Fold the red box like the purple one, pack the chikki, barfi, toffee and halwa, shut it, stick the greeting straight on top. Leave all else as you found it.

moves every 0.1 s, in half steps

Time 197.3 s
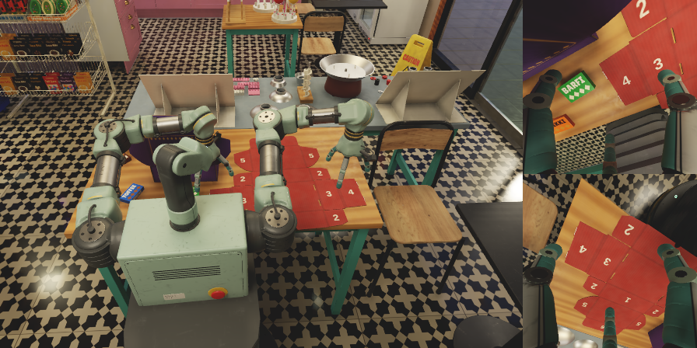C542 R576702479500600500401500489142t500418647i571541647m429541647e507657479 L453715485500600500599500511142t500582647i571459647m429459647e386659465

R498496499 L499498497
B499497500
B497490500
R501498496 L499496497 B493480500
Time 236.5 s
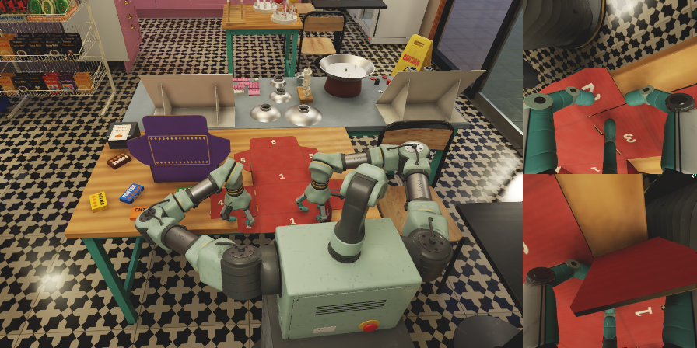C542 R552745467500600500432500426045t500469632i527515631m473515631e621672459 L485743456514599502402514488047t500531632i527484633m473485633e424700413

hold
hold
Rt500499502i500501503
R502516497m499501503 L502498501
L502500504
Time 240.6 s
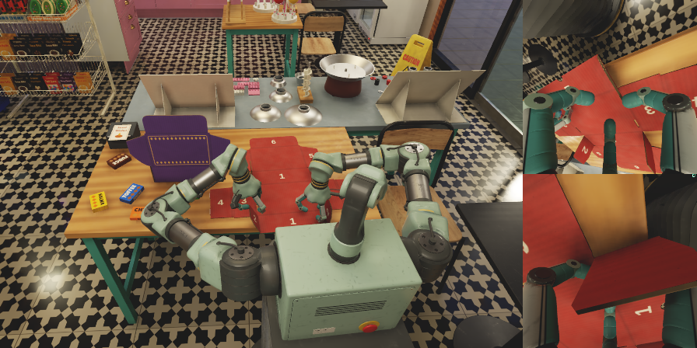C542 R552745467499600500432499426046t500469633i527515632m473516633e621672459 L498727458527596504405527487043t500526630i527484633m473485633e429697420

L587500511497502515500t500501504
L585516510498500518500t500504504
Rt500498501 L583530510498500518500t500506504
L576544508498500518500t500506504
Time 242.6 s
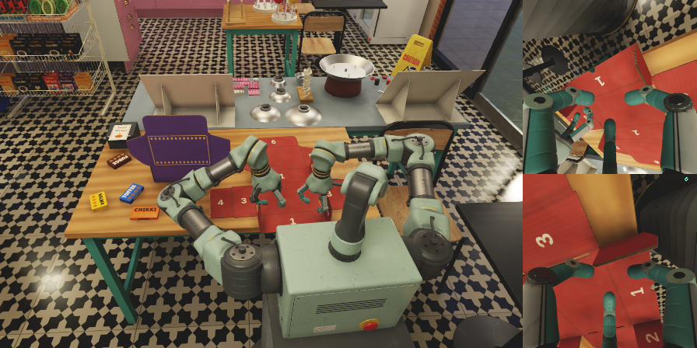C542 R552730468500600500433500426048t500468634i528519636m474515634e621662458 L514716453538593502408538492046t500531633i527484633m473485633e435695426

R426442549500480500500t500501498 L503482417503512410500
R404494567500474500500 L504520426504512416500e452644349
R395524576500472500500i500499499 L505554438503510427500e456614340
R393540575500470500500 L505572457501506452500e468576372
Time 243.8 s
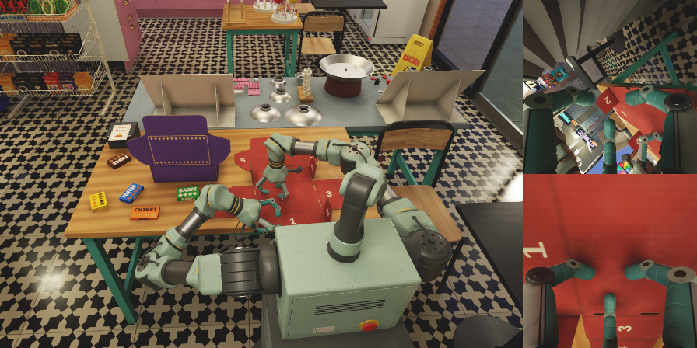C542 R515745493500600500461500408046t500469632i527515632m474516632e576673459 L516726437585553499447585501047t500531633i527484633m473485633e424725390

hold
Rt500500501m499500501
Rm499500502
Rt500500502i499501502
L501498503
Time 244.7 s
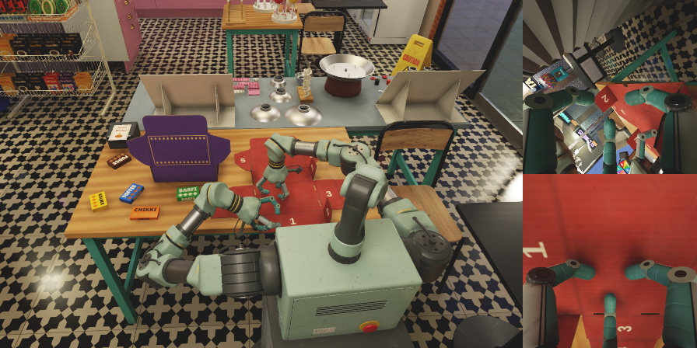C542 R515745493500600500461500408046t500469632i527515632m474516632e576673459 L515726440585553499447585501047t500531633i527484633m473485633e425725393

Rt500500502i499501503m498500503 L498474528
L496464534
L496458545
L495456554
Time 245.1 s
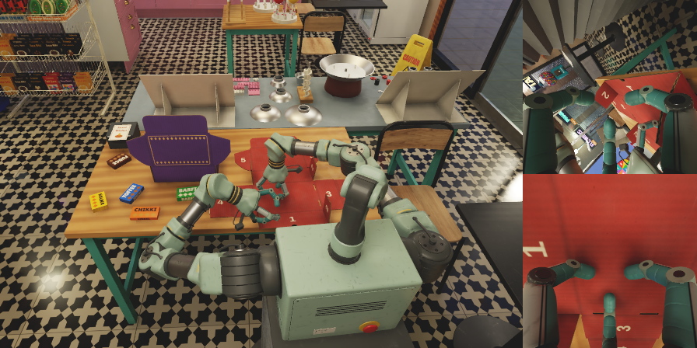C542 R515745493500600500461500408045t500469633i526515632m473514633e576673458 L515721446585553498447585500046t500531633i527484633m473485633e426722398

L495460564
L494466569
Ri502503502 L493478570
Rm500503502 L494490566
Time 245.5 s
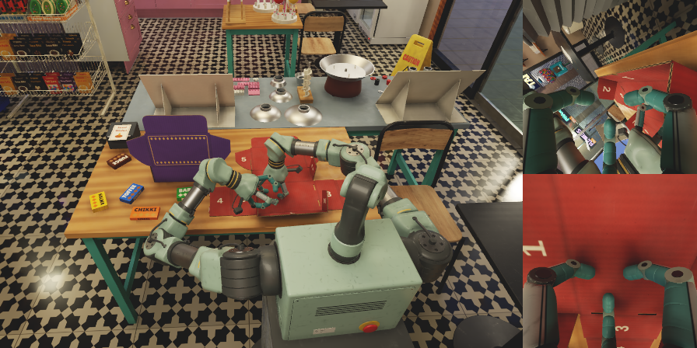C542 R515745493499600501461500408045t500469633i525514632m472514633e576673459 L513715457585553499447585500045t500530632i527484633m473485633e428717407

L496498553t500502500
Ri503503503m500504502 L498502532
L503502502t500504501
Rt500499501i504503503m501504502 L509502472
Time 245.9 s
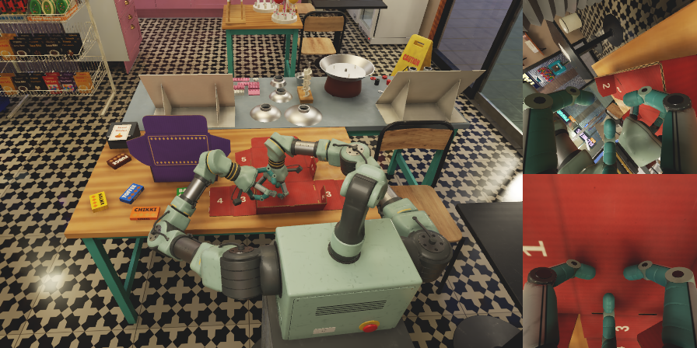C542 R515745493499600501461500408045t500470633i525515632m472514633e576673459 L512714464584553499447584500045t500529632i527484633m473485633e430714411

Ri504504503 L515506445t500504501
R504512493m501504502 L522508425t500504501
R515480496m501504502 L533504416502500501500
R530448501i505504503m501504502 L544498414505502506500e502522482
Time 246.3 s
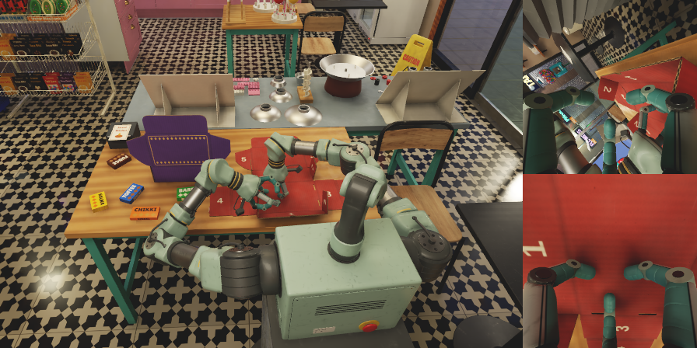C542 R516745493500600500461500408046t500469633i526516633m473516633e576673459 L516715452584554499446584500048t500533633i527484633m473485633e428718405

R570440514t500499500 L554496435515506527500t500499500
R610460526t500500499i499498498m500498499 L556500463527510552500t500498500
R635496533 L552504492538510569500
R632518534 L545508509539510575500
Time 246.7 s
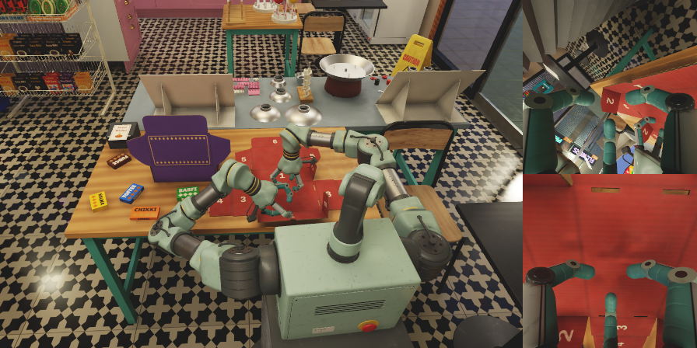C542 R532738498500600500461500408048t500469633i528517634m473517634e592667461 L525716444567574505426566514047t500532633i527484633m473485633e432710416

R589534522i499499499m500499499 L539510514539510575500t500499500
R543540508 L539510514540510576500
R510540500 L537512513540510576500
R502534497 L538518511540508573500
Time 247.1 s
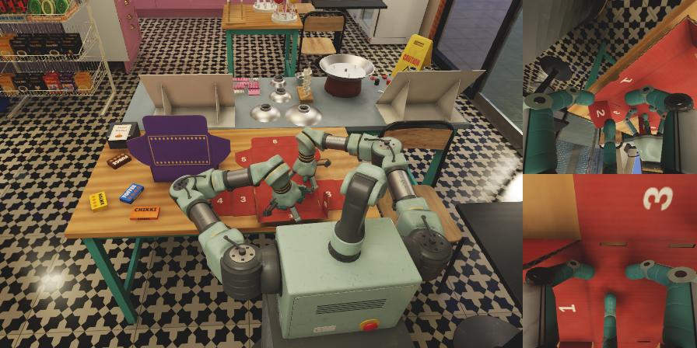C542 R543745501500600499461499408047t500469633i528516633m473516633e601671462 L531719448528593523407520531047t500531633i527484633m473485633e449686437

R501520498 L534542511536508565500
L528568509527506552500e619434542
Ri499500501 L514578507516504533500e579472522
Ri499499502 L504568505e539492507
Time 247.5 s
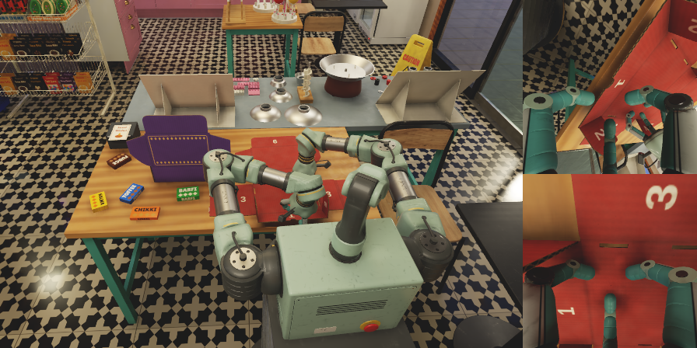C542 R543745501500600500461500408047t500469632i528516631m474516632e600671462 L535728450498592539408483534047t500531633i527484633m473485633e471671447

Rm499499502 L498544499e508508503
Rt500500502 Le498504499
L498502499
Ri499499503
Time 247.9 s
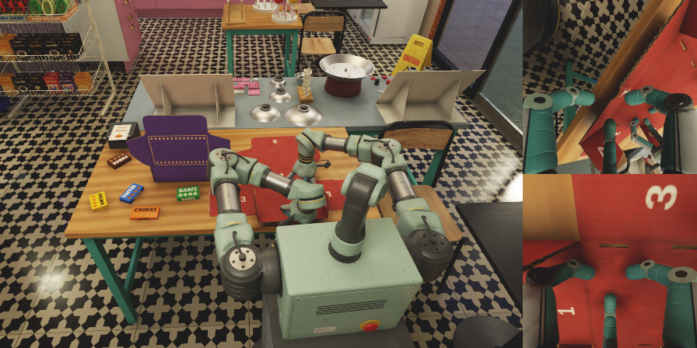C542 R543745501500600500461500408046t500469632i527516632m474516632e600671462 L535735450495591541408480535047t500531633i527484633m473485633e472672447

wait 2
Rm498499503
Rt500500502
hold
Rm498499502
Ri499499502
hold
Rt500500501
hold
Rm497499502 L496502509500502500500
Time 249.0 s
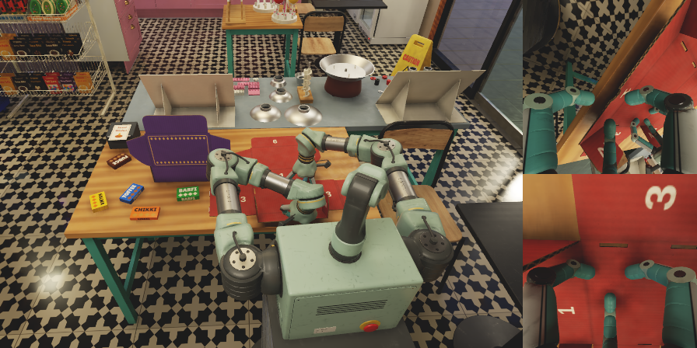C542 R543745501500600500461500408046t500469633i527516633m474516633e600671462 L535735450495591540408480535047t500531633i527484633m473485633e472672447

L489512527500504500500
L486516539497504501500
L488512543496504499500
L492498540488502499500
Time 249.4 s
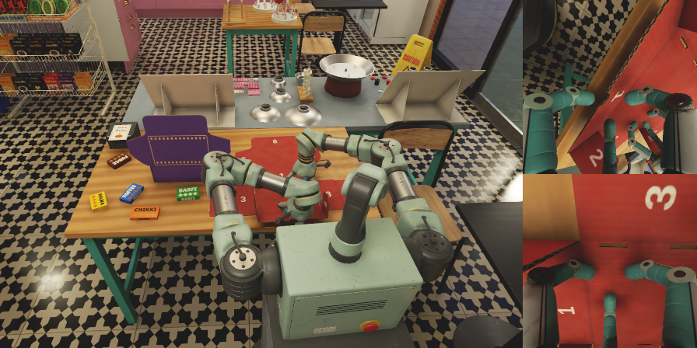C542 R543745501500600500461500408046t500469633i527516633m474516633e600671462 L533738456496592539409480537047t500531633i527484633m473485633e468674446

L496480538481500499500
L497464539473500496500
L497458547469500496500
L495462554466500496500i498501499
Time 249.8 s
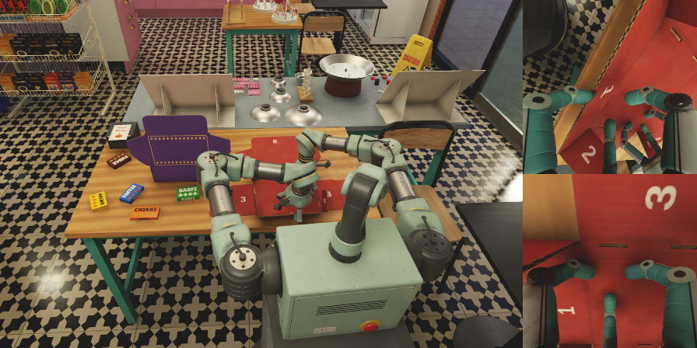C542 R543745501500600500461500408046t500469633i527516633m474516633e600671462 L532733463497597525409487540048t500531633i529483634m473485633e464672445

Rm496499502 L491470557468500498500i497502499
Ri499500502 L492480548475500498500i496503498
L495488528i495503497
Li493503497
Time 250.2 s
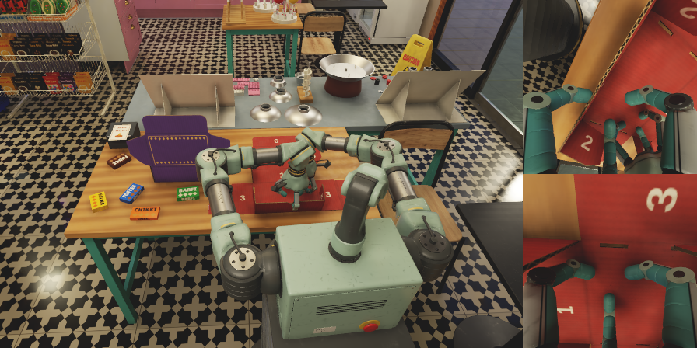C542 R543745501500600500461500408046t500469633i526516632m473515633e600671462 L531730471499600509409495541049t500531633i531483634m473485633e465670445

Li492503496
Li492503496
Li492503496
Ri501499502m498500502 Li492503496
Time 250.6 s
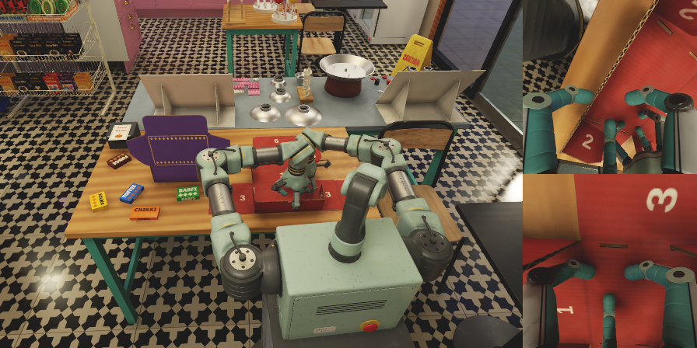C542 R543745501500600500461500408046t500469633i526516632m472515633e600671462 L531730471499600509409496541048t500531633i529484633m473485633e465670445

Li492503496
Rm498501502
Li493502496
hold
